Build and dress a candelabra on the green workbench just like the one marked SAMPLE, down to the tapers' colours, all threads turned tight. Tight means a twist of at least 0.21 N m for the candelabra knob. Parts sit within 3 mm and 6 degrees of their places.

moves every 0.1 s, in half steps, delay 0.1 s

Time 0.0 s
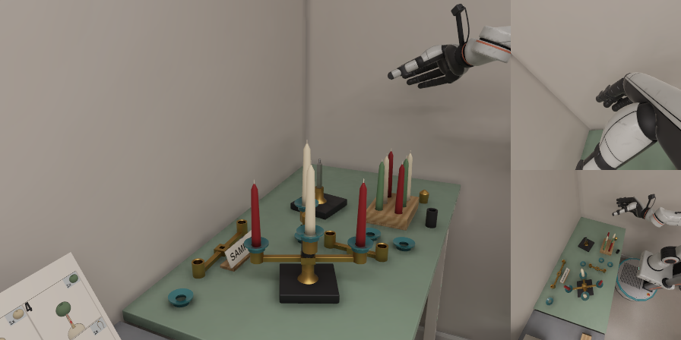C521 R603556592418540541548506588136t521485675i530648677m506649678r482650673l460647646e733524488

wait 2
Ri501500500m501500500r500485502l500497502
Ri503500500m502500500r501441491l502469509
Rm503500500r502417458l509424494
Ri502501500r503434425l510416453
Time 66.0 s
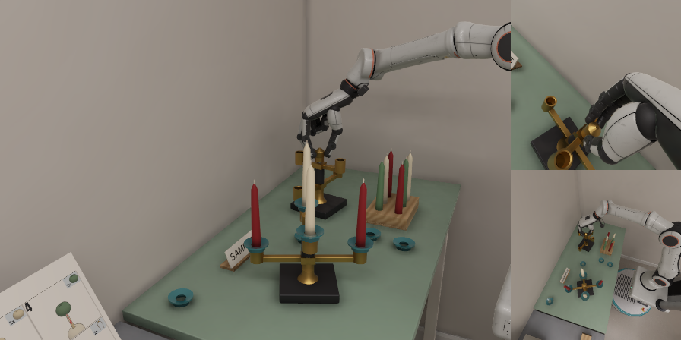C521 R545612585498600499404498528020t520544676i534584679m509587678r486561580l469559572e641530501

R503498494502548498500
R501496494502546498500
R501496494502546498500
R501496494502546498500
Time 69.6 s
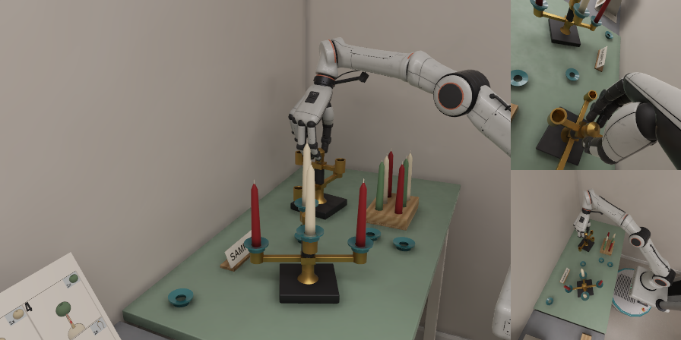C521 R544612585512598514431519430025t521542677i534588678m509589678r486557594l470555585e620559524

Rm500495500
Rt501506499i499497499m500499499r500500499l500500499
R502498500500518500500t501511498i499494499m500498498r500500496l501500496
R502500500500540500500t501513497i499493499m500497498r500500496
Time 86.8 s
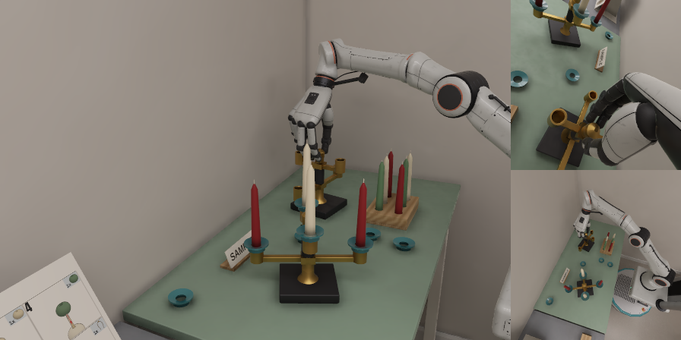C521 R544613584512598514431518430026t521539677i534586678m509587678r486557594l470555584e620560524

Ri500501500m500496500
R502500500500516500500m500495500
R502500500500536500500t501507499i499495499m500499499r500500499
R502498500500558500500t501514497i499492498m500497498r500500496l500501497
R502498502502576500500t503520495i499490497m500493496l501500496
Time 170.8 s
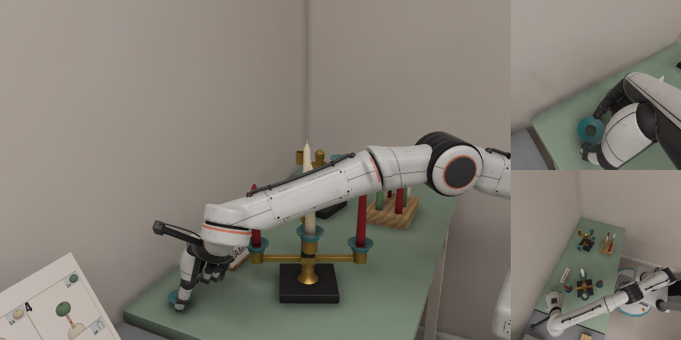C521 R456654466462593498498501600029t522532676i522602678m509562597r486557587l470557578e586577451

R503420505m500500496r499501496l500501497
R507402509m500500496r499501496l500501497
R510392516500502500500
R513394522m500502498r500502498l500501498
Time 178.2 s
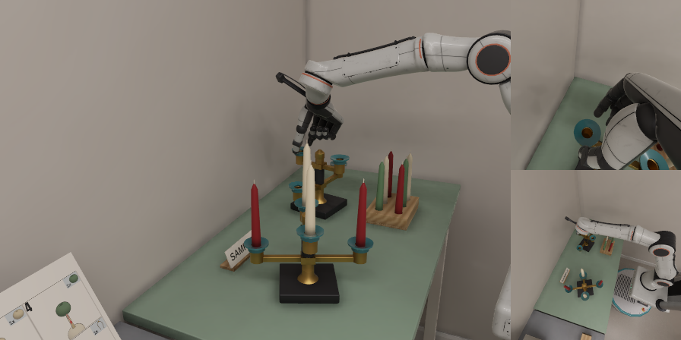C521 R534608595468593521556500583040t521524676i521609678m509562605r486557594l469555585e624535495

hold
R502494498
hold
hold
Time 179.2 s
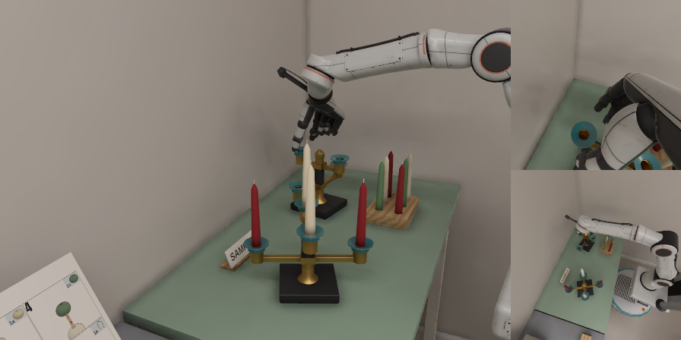C521 R535606594469593521556501583071t521507678i525630680m507570643r486557594l470555585e625534494

Rt500487497i505508498m502543511
Rm501522500
hold
Rt500499500
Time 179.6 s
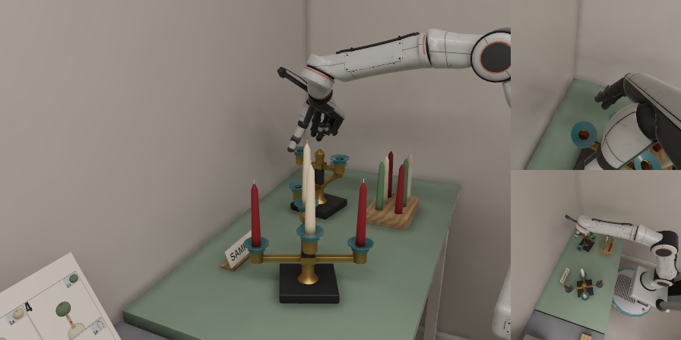C521 R535606594469593521556500583136t521485675i533646678m509643679r486557594l470555585e625534494

hold
hold
hold
R523492497500492498500t500503501i501500500m500496501
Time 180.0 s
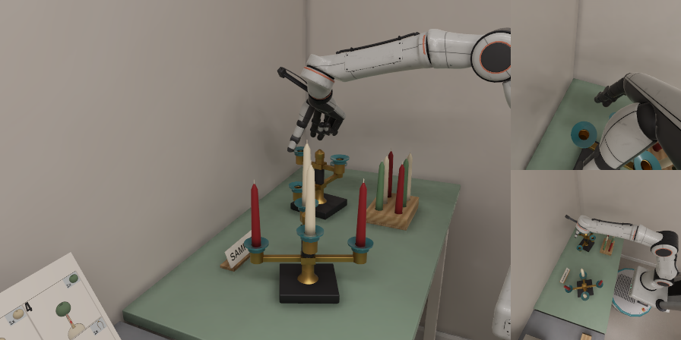C521 R535606594469593521556501583136t521484675i533645678m509649678r486557594l470555585e625534494

R545486494499484496500t500508501i501494499m500491500
R572476490497476495500t500511501i500491499m500488500
R589470488495468493500t500512500i500492499m500488500
R599466486495466489500t500512500i500491500m500488500
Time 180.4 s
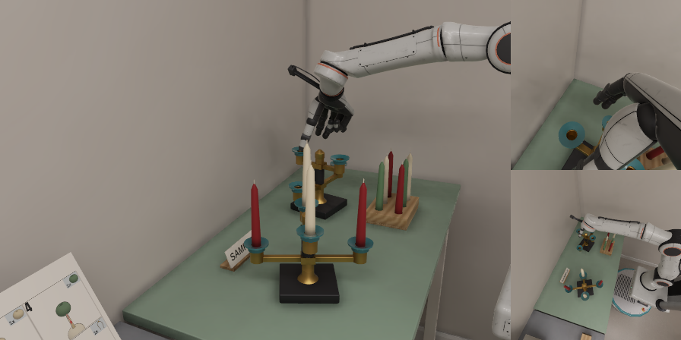C521 R543604593469594517547500588124t522493677i534637678m509640678r486557594l470555585e634528490

R601466486495466489500t500512500i500488500m500488500
R597472486497464490500t500513500i500489500m500488500
R593478487499464490500t500512500i500489500m500488500
R591486485501464490500t500511500i500488500m500488500
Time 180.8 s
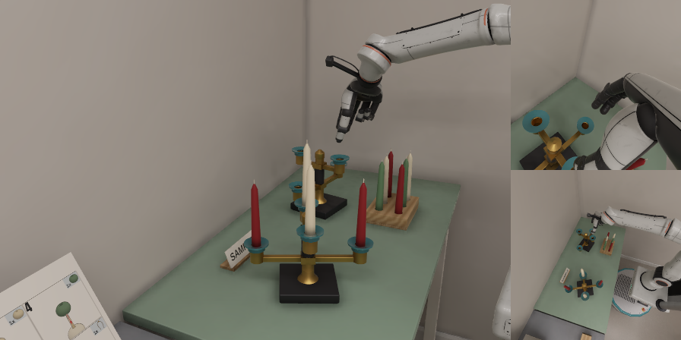C521 R564597589473596506521500598093t522509677i533623678m509624678r486557594l470555585e653520481

R595492485501464492500t500510500i500488500m500488500
R595502485503464494500t500510500i500488500m500488500
R595510487503466494500t500509500i500488500m500488500
R585522488503468496500t500509500i500488500m500488500
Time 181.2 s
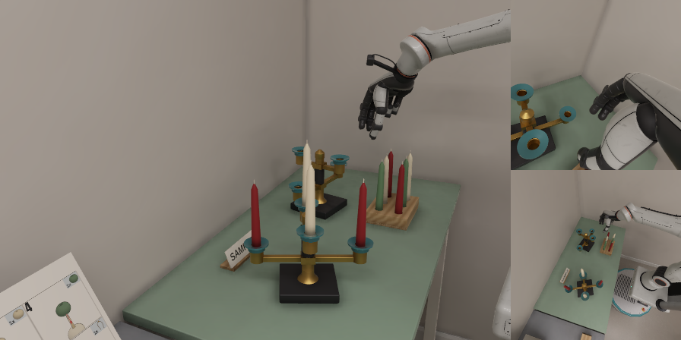C521 R584596586477597501493497600063t522523677i533608678m509607678r486557594l470555585e666518470

R572530488503470496500t500509500i500493500m500490500
R554534492503476496500t500510500i500494500m500495500
R527532496502484498500t500499500i500498500m500499500
R508526499500490498500t500503499i500495499m500497499r500500498l500500498
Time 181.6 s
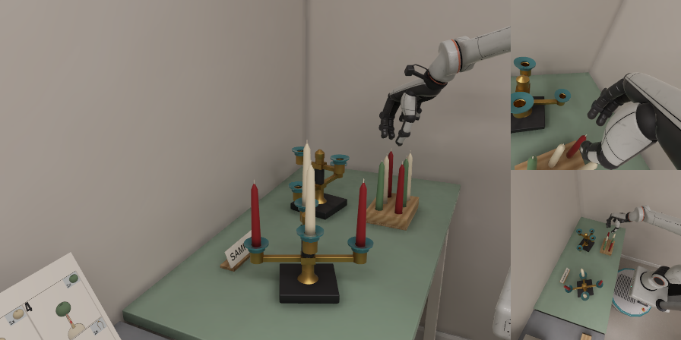C521 R600602583479598499471495596039t522534677i533596678m509594678r486557594l470555585e670518463

Rt500502500i500498500m500499500r500500499l501500500
Rt500505500r500500501l500500501
R502498498t500504500i500501500r500500501l500500501
Ri500499500m500499500
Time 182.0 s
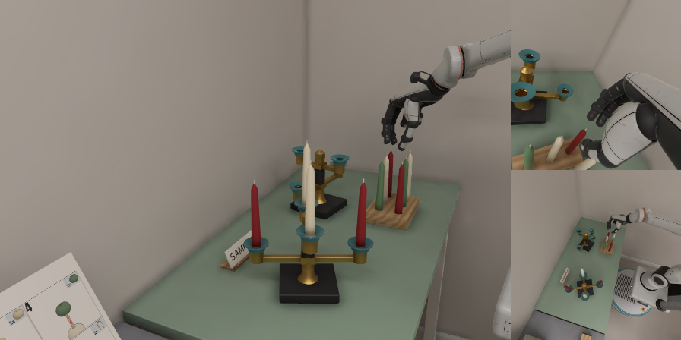C521 R601605583480598498467495594033t522538676i534593678m509593678r486557594l470555585e669518464

Rt500505499i500497499m500497499r500501496l500501497
Rt500501500i500501500m501500500r500501500l501500500
Ri500502500m500501500r500500501
hold
R498500500
Rt500499500
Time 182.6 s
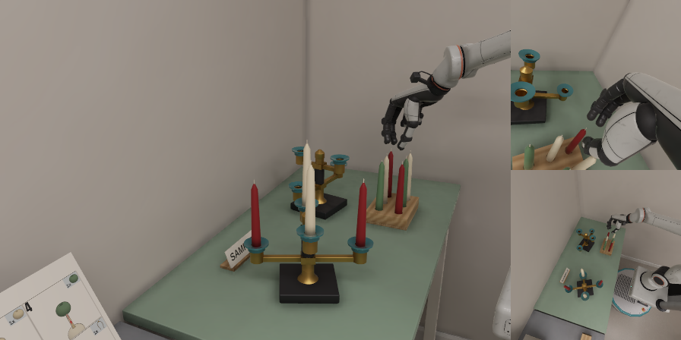C521 R601605583480598498467495594031t522541676i534593678m509593678r486557594l470555585e669518464

hold
hold
R498518498500500502500
R496538497
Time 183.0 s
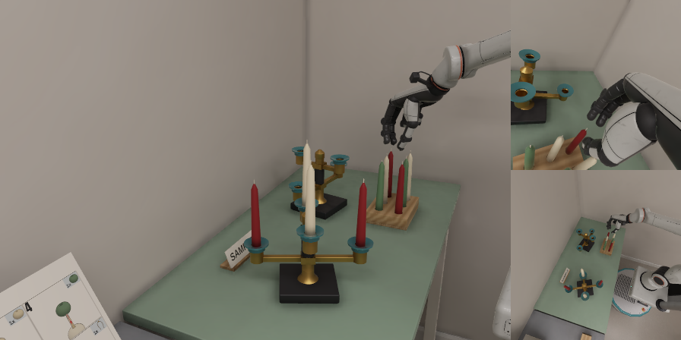C521 R601606583480598498467495594032t521540676i534593678m509593678r486557594l470555585e669518464

R494548499498500502500
R492546499t500502500i500498500m500498500
R494542499t500504500i500496500m500496500
R494532499i500496500m500496500
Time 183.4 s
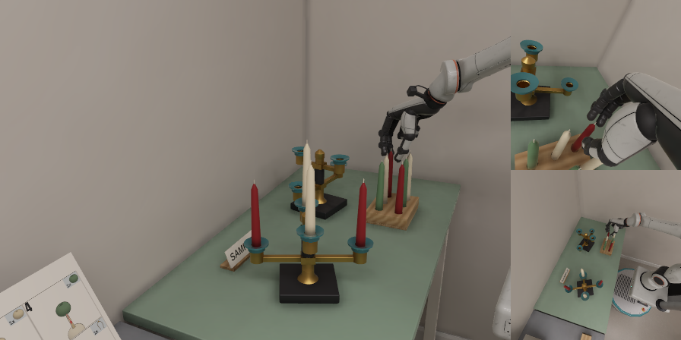C521 R599616583479598497467496594029t522541676i534592678m509592678r486557594l470555585e668518467

R496518497t500503500i500496500m500496500
R500508498t500503500i500496500m500496500
Rt500503500i500496500m500496500
R500498500t500503500i500496500m500496500
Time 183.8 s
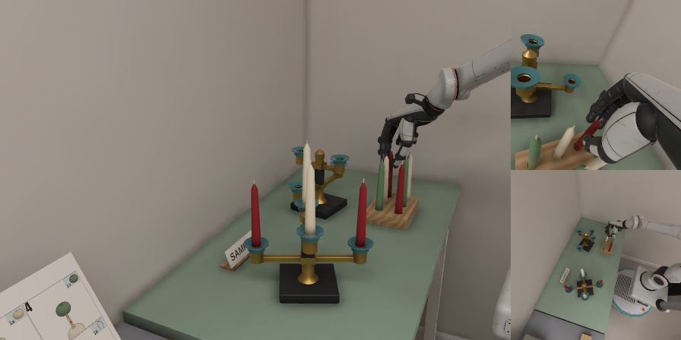C521 R599620583479598497467496594020t522545676i534587678m509586678r486557594l470555585e667518469

Rt499503500i500496500m500496500
Rt499503500i500495500m500496500
Rt500503500i500495500m500495500
Rt500504500i500495500m500495500
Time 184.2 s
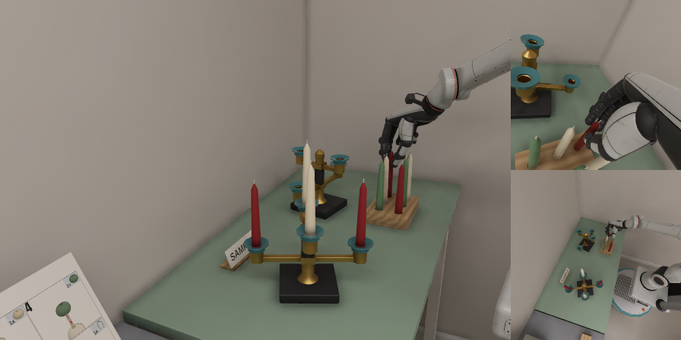C521 R599619583479598497467496594010t521549676i534581678m509581678r486557594l470555585e667518469

Rt500499500i500495500m501500500
Ri500497500m500501500
Rt501506499i499499499m500497499r500500499l500500499
Rt501512497i499497498m499494498r500500496l500500497
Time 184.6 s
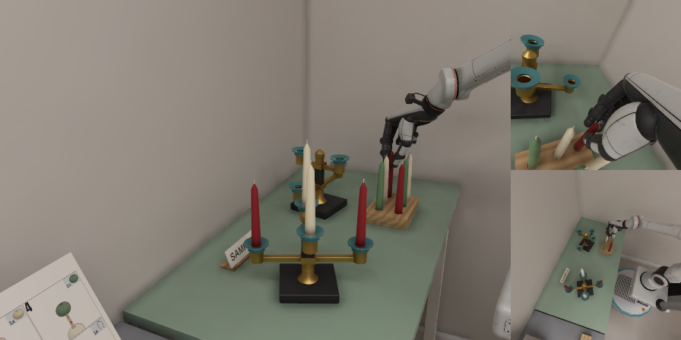C521 R599619583479598497467496594009t521548677i534577678m509580678r486557594l470555585e667518469

Rt501510497i499498498m500495498l501500496
Rt501510497i499496499m500495498r500500496l501501496
R502486498r500500496l501501496
R502466498r500500496l501501496
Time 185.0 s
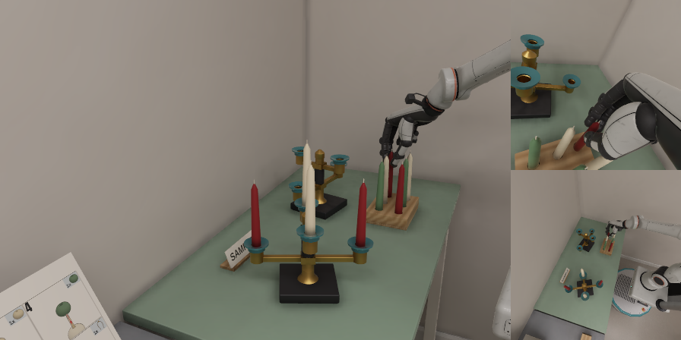C521 R599619583479598497467496594006t522551676i533578678m509579678r486557589l470556580e667518469

R500448498t500510497i499495498m499494497r500501496l500501497
R500440500i499496498r499501496l500501497
R487432506500502500500r499501496l500501497
R471428516500506498500t501512496i499495498r499501497l500501497
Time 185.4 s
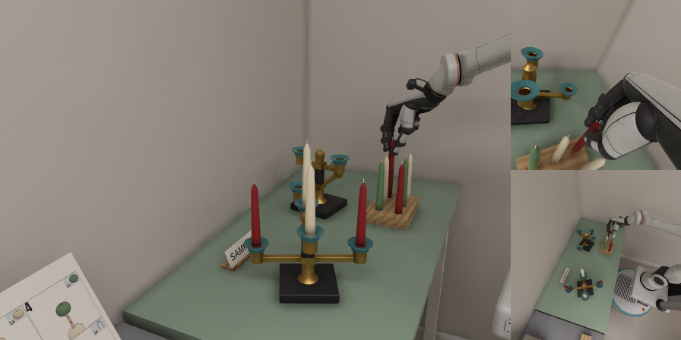C521 R598608583479598498468495595006t521551676i533577678m508578678r486558583l470558575e668518466

R450434527501510496500t501513496i499494498m500493497r500502497
R434442537501514496500t501514496l500501498
R427454544501516496500r500502498
R424454550503520496500r499502499
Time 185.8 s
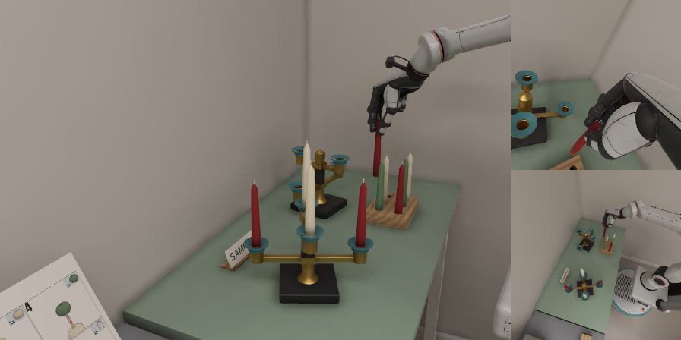C521 R587595590481598499476496597005t522552676i534577678m509579678r486559580l469559572e666518470

R426458550505522497500t500513496m500492496
R428456550507520497500
R431466547506516499500
R436482537506512501500
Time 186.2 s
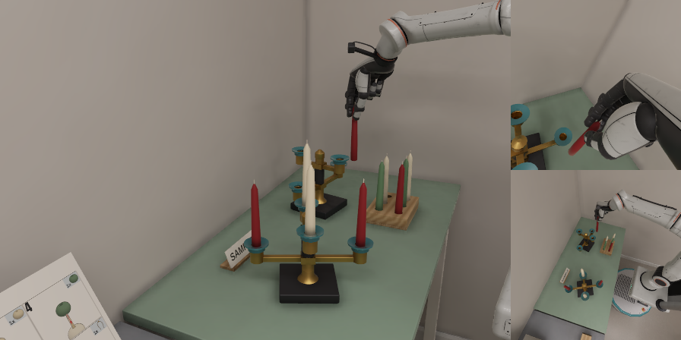C521 R571586601484599504491494599005t522552676i534577678m509579678r485561579l469559572e655521483

R454502526504508503500
R476516513504506503500
R493516503
R500508498
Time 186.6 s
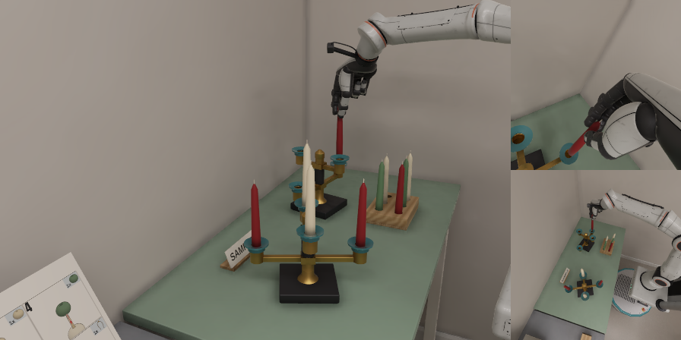C521 R563587606484598507497492600005t522552676i534577678m509579678r485561579l469559572e647524491

hold
hold
hold
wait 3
R505504497
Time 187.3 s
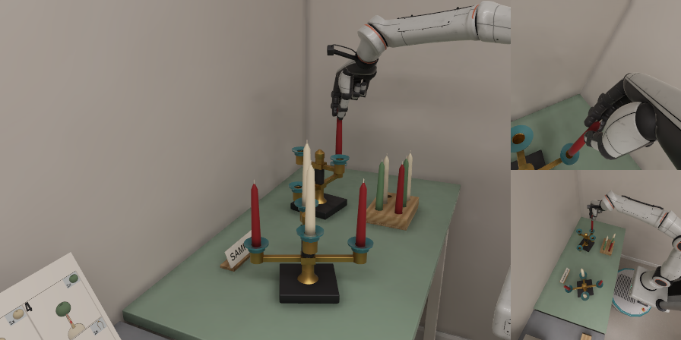C521 R563588606484598508497492600005t522552676i534577678m509579678r485561579l469559572e647524491

R505512497
R504518499
R502520498
R502520498
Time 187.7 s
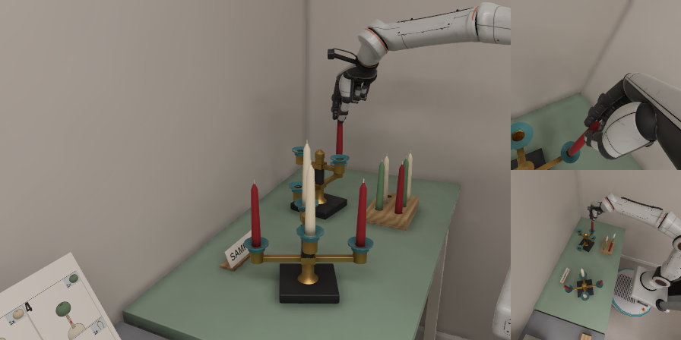C521 R563591606484598508497492600005t522552676i534577678m509579678r485561579l469559572e647524490

R502520498
R502524498
R502528498
R502530498
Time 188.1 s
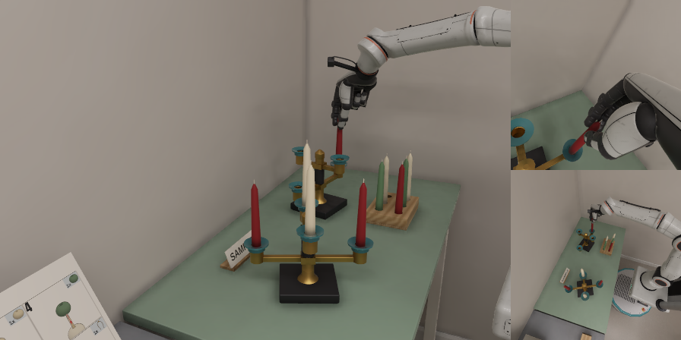C521 R563596606484598508497492600005t522552676i534577678m509579678r485561579l469559572e647524491

R500524498
R502512498
hold
R502496498
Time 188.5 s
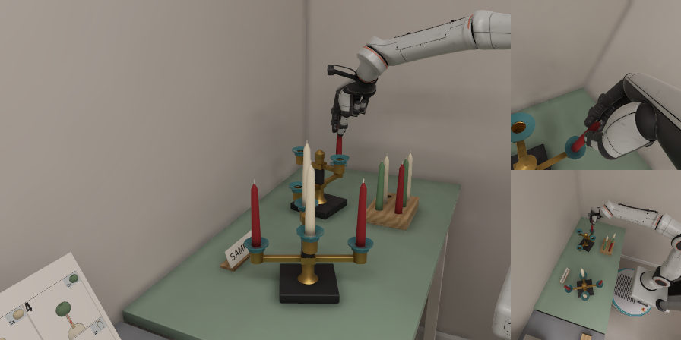C521 R563601606484598508497492600005t522552676i534577678m509579678r485561579l469559572e646524491

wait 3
Rt500506498i499497499m500495498
R502496498t500501500i500499500m500499500
R502494498t500499500i500501500m500501500
Rt500499500i500502500m500502500
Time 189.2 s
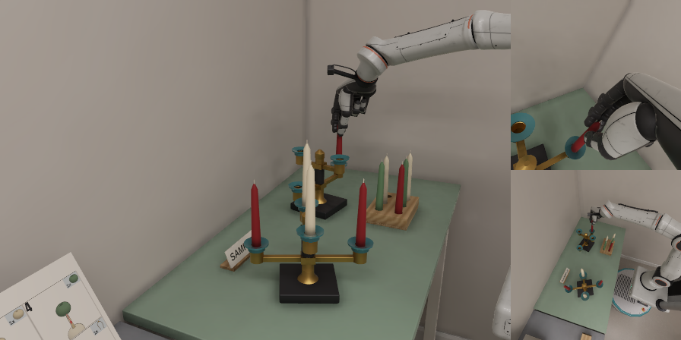C521 R563601606484598508497492600006t522551676i534578678m509579678r485561579l469559572e646524491

Rt500498500i500503500m500502500
Rt500498500i500503500m500503500
Rt500492500i500510500m500510500r500498505l501498505
Rt500493500i500510500m500510499l500498505
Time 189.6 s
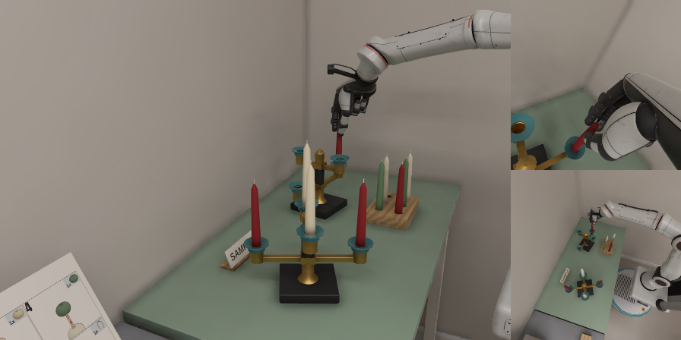C521 R563600606484598508497492600012t521548676i534581678m509582679r485561579l469559572e646524491

Rt500496500r501496506l501498508
Rt500499500m500502500r500498507
R504484499r500499506l501499506
R507464497t500499500i500501500r500501505
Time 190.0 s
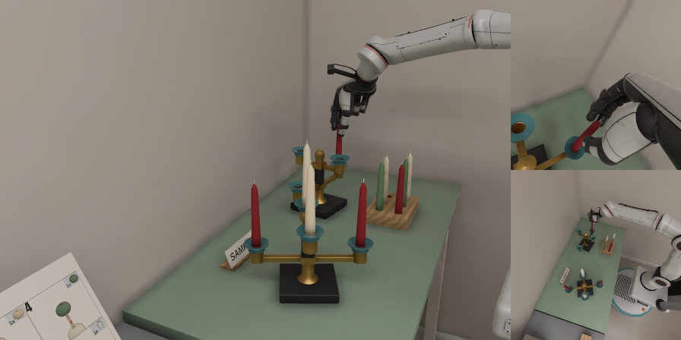C521 R563600606484598508497492600028t521542676i534591678m509592678r486557588l469556580e646524491

R511444495t500498500i500502500m500501500r500500503
R511440492500500498500r500500502
R520446475499498490500l500500501
R529456450499498482500m500501500
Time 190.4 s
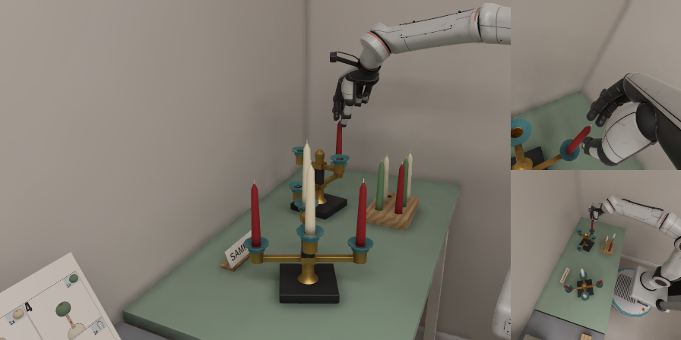C521 R565590605484598508497492600031t521540676i534593678m509592678r486557593l470556584e648523489

R539476429499498480500
R544498415499498482500l501500500
R545518410497496481500
R543528409497496481500
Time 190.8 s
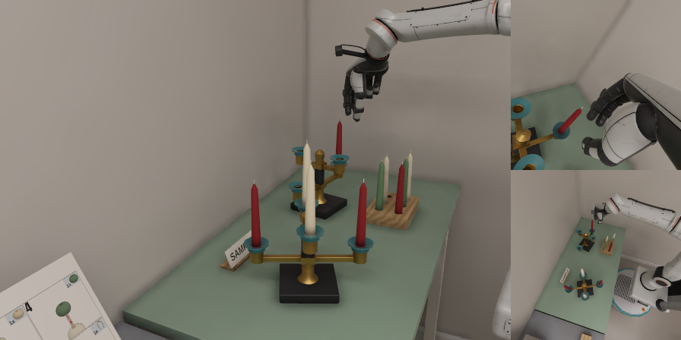C521 R573585591496600508495492600031t521540676i534593678m509593678r486557593l470556585e654520480

R541534411499496482500
R541538411499496482500
R541536413496496485500
R545536412496496487500
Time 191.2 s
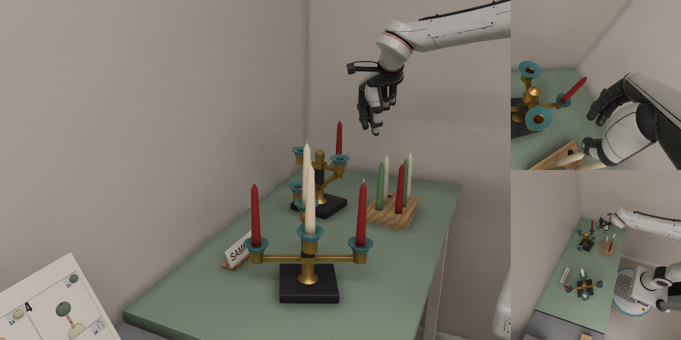C521 R582592572508599508491493599032t521540676i534593678m509593678r486557593l470556585e664518469

R548536420497498490500
R544540434499498492500
R533540456497498493500
R522536477497498493500
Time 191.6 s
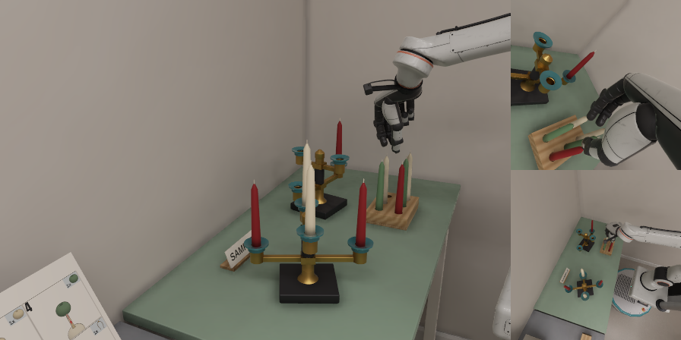C521 R592600556515598509488493599032t521540676i534593678m509593678r486557593l470556585e675518461

R511524494
hold
hold
hold
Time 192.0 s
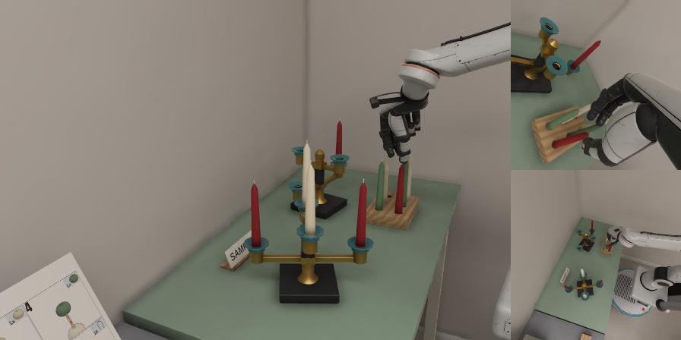C521 R595605553518598508487494599032t521540676i534593678m509593678r486557593l470556585e676518460

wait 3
R500500500
hold
hold
R506518501
R510538501
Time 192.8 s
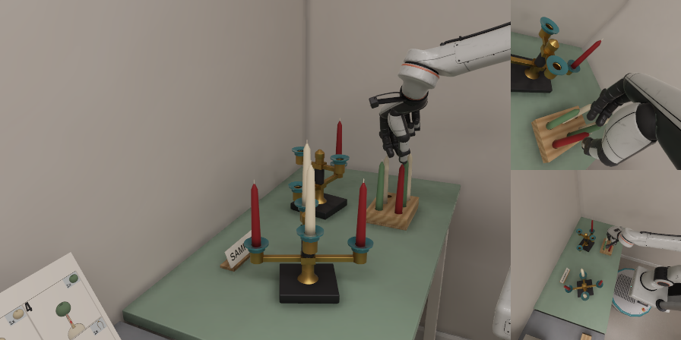C521 R595605553518598508487495599032t521540676i534593678m509593678r486557593l470556585e676518461

R512550502
R512548504500500500500t500502500i500497500m500497500
R512544504t500504500i500495500m500495500
R508534503t500504500i500495500m500495500
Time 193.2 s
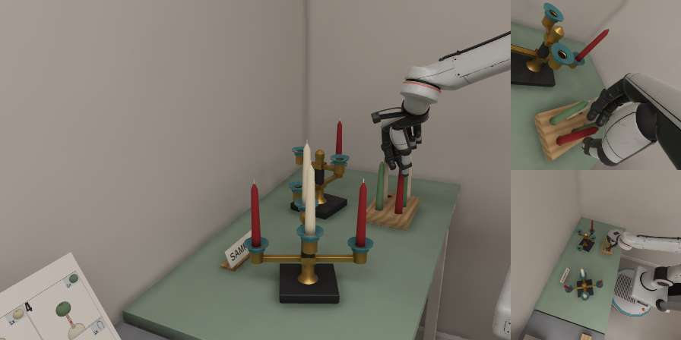C521 R597616553518598507487495599029t521541676i534591678m509592678r486557593l470556585e675518461

R504518501t500504500i500495500m500494500
Rt500503500i500495500m500494500
Rt500503500i500495500m500494500
Rt500504500i500495500m500494500
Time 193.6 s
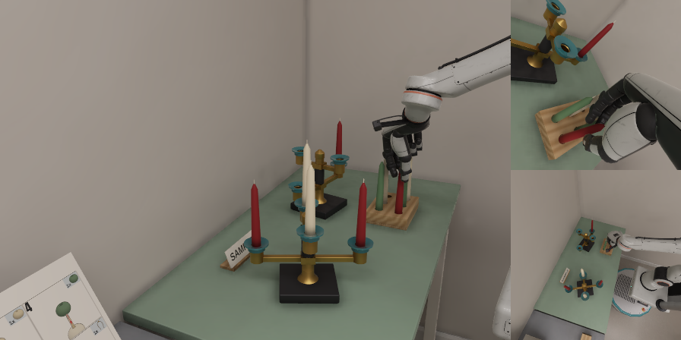C521 R598619554518598507487495599017t522546676i534584678m509584678r486557593l470556585e673518462

Rt500504500i500495500m500494500
Rt500504500i499494500m500494500
Rt500499500i499494500m500499499
Rt500501500i500496500m500498499
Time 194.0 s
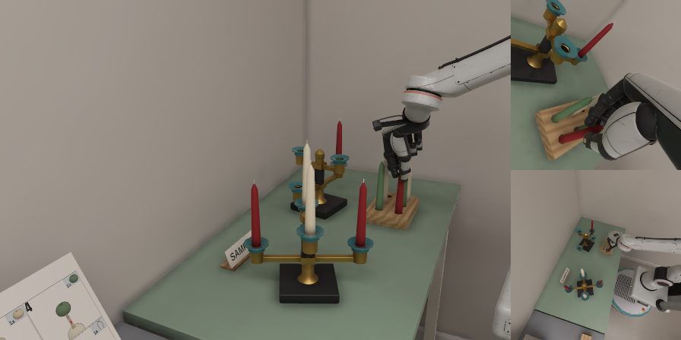C521 R598619554518598507487495599008t522549677i534578678m509578679r486557593l470556585e673518462

Rt500507498i500498499m499496498r500500499l500500499
Rt501513497i499498498m499494498r500500496l500500496
Rt501513496i499497498l501500496
Ri499496498m500493497r500500496l501501496
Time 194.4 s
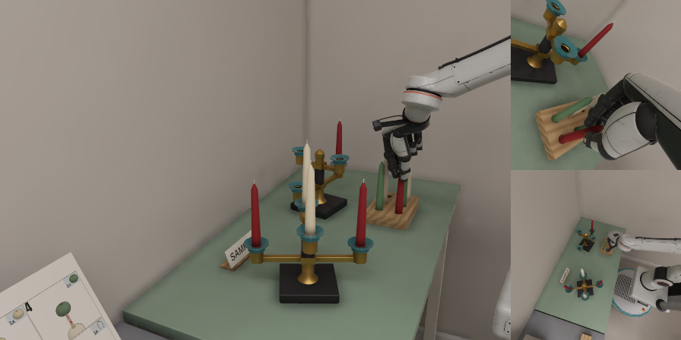C521 R598619554518598507487495599006t522550677i534577678m509578678r486557591l470556582e673518462

Rt500510497i499495498r500500496l501501496
R502496500r500501496
R502480500r500501496l500501497
R500460500r500501496l500501497
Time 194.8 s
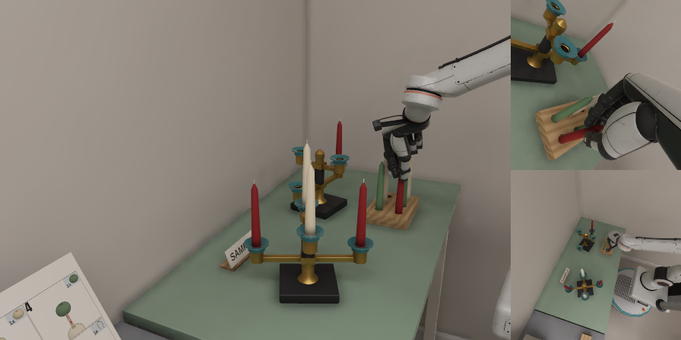C521 R598619554518598507487495599005t522550676i534576678m509577678r486557586l470557577e674518462

R498444500500498500500
R490436497500494500500r499501497l500501497
R464442485500488500500t500511497
R435452476500482500500t500510497r499502498l500501498
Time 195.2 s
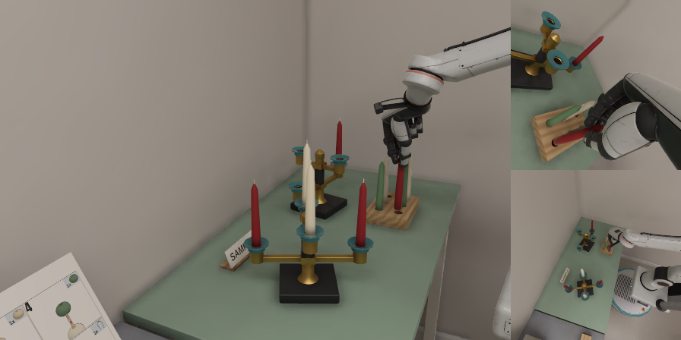C521 R596607553517598508484494599005t522550676i534576678m509577678r486558581l469558574e677518460

R413464475498480500500t500512497
R404470480498482500500t500514496i498494498m499492496r500502499
R400472492500484502500t500515495m499491496r500502499
R402470504500484502500
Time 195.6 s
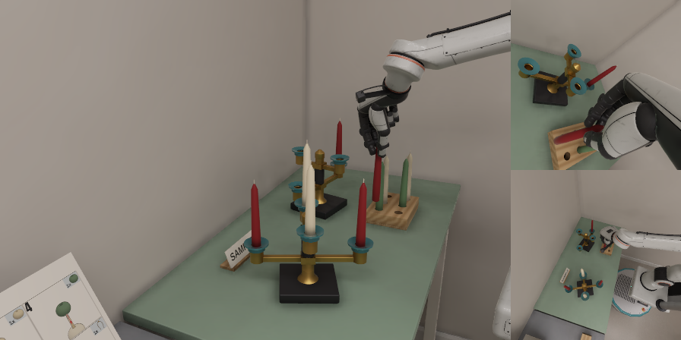C521 R577599548517598510471495596005t522551676i534577678m509577678r486560580l469559572e672518464

R405466517497486504500
R407464525497488504500t500514496
R409464531499490504500
R408464535499492504500
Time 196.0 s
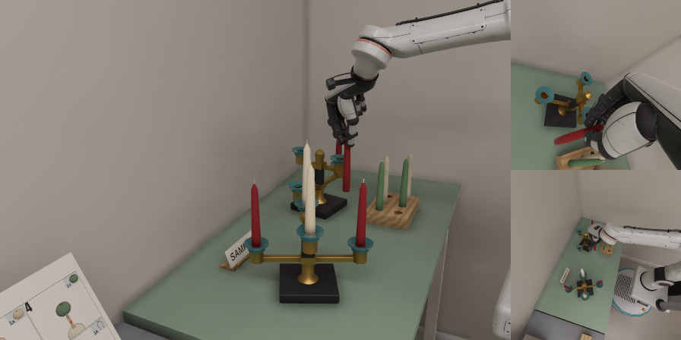C521 R556592552516598511462496592005t522551676i534577678m509577678r486561580l469559572e658518471

R408466535499492506500
R410470536497490506500
R415482532497488506500
R425494528499488504500
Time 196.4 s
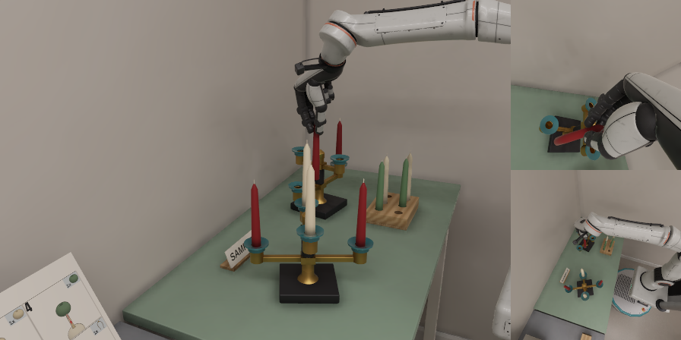C521 R536585559514599510456497590005t522551676i533577678m509577678r486561580l469559572e641523479

R449508519499488504500
R476516511499488506500
R495512507
R502504502
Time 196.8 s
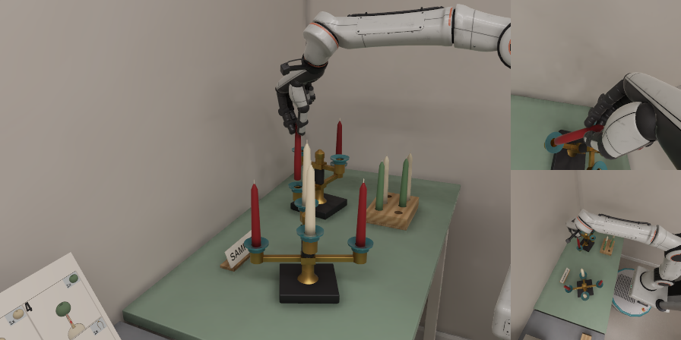C521 R526588562512599509448498585005t522551676i533577678m509577678r486561580l469559572e632527484

Rt499512496i499495498m500493497
Rt499510497i499496499
hold
Rm499493497
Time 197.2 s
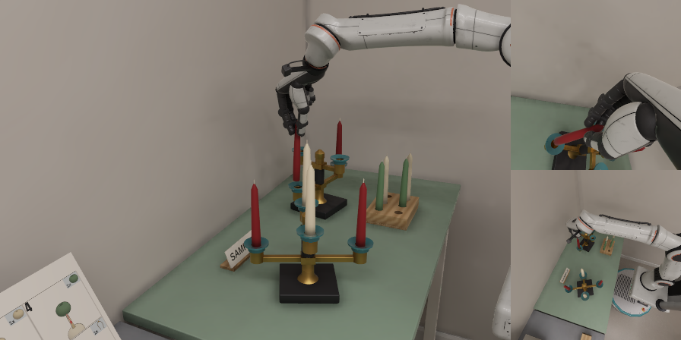C521 R526588563510599510448497585005t522551676i534577678m509577679r486561580l469559572e633527484

R504498501
hold
hold
R502498500500498500500
